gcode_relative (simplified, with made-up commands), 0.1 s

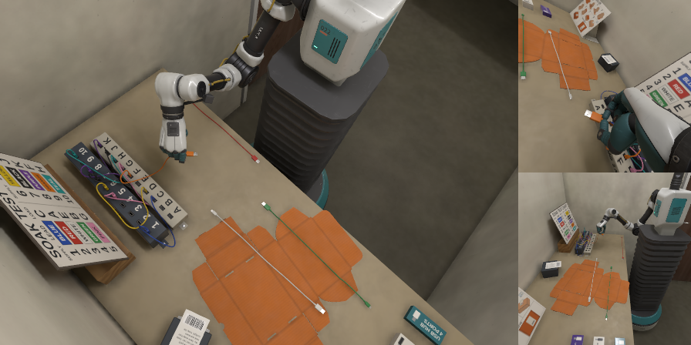R 475 -184 1004, 3 11 -99, 78 62 9, 0, tips 18 38 106, 19 52 108, 7 44 65, -10 42 58, -22 41 53. Base. Camera 798 221 2041, -38 -17 -91, -61 79 11

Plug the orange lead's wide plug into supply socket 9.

G91 G1 X10.3 Y-1.9 Z17.2 A-1.7 B-2.7 C2.6 S0.0
